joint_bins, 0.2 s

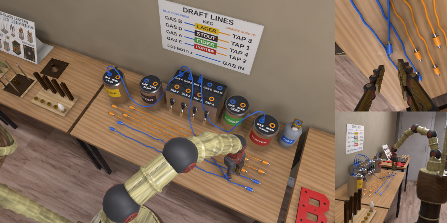R joints 31 20 45 76 -13 40 101, 521 -337 884, -9 -12 -99, 86 -51 -1, 32. Torso joints 256. Base. Camera -8 -294 2242, 46 26 -85, 41 -91 -6

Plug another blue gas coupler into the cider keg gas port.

128 136 131 124 125 120 131 61 128 128 128 128
